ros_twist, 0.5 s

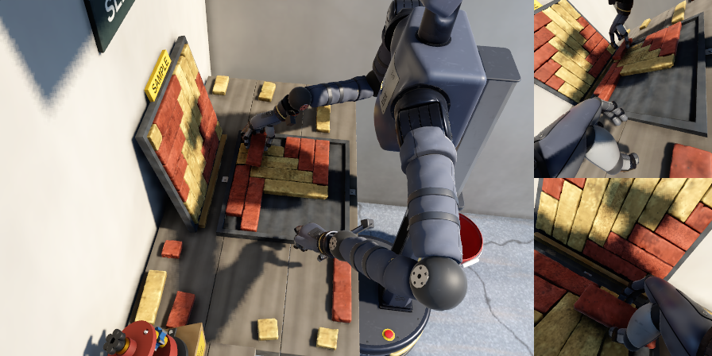R 469 -128 54, 12 19 -97, 99 -1 12, 44, tips 15 18 124, 23 76 125, 6 76 125, -10 41 56, -22 41 51. L 265 253 54, 3 -10 -99, -69 71 -10, 57, tips 15 -11 124, 24 -82 125, 7 -83 125, -10 -40 66, -21 -39 60. Base. Camera 327 996 1176, 6 -66 -75, -99 -12 2

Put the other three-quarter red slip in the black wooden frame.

right_twist: {linear: {x: -0.022, y: 0.071, z: 0.000}, angular: {x: 0.00, y: -0.05, z: 0.00}}
right_gripper: {position: 0.029}
right_thumb: {thumb_x: 0.000, thumb_y: 0.000, thumb_z: 0.000}
right_index: {index_x: 0.000, index_y: 0.000, index_z: 0.000}
right_middle: {middle_x: 0.000, middle_y: 0.000, middle_z: 0.000}
right_ring: {ring_x: 0.001, ring_y: 0.003, ring_z: -0.001}
right_little: {little_x: 0.000, little_y: 0.000, little_z: 0.000}
left_twist: {linear: {x: -0.017, y: 0.067, z: 0.000}, angular: {x: 0.03, y: 0.02, z: 0.21}}
left_gripper: {position: 0.056}
left_thumb: {thumb_x: 0.000, thumb_y: 0.000, thumb_z: 0.000}
left_index: {index_x: 0.000, index_y: 0.000, index_z: 0.000}
left_middle: {middle_x: 0.000, middle_y: 0.000, middle_z: 0.000}
left_ring: {ring_x: 0.000, ring_y: 0.000, ring_z: 0.000}
left_little: {little_x: 0.000, little_y: 0.000, little_z: 0.000}
cmd_vel: {linear: {x: 0.000, y: 0.000}, angular: {z: 0.000}}
